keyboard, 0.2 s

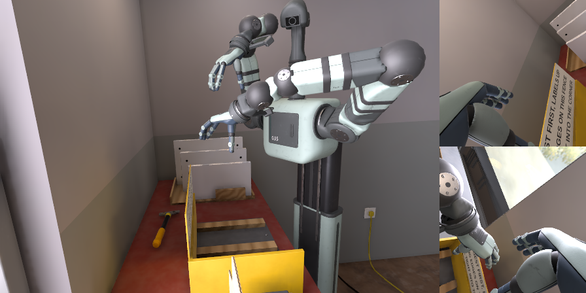R 29 -3 783, 0 100 0, -82 0 -57, 81, tips 13 -10 103, 18 89 104, 3 90 105, -11 90 102. L -10 159 743, -25 95 18, 75 31 -59, 81, tips 13 10 103, 18 -89 104, 3 -90 105, -11 -90 102. Base. Camera 576, -1 22 97, 100 4 0

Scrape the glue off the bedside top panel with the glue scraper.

R> a1 f1 s3 L> a1 f1 s2
